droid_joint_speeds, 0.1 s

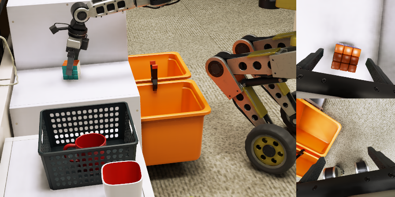R joints 92 24 -83 97 -87 98 -107, 432 -58 621, 0 0 -100, 0 -100 0, 110. L joints 78 23 93 28 102 68 160, 544 594 470, 20 13 -97, 55 -84 1, 110. Torso joints 23. Camera -691 1787 1170, 53 -72 -45, -81 -59 -3

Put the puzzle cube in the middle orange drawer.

[0.00, 0.00, 0.00, 0.00, 0.00, 0.00, 0.00, 0.00, -0.01, 0.18, -0.03, -0.37, -0.05, 0.06, 0.21, 0.36, 0.000]
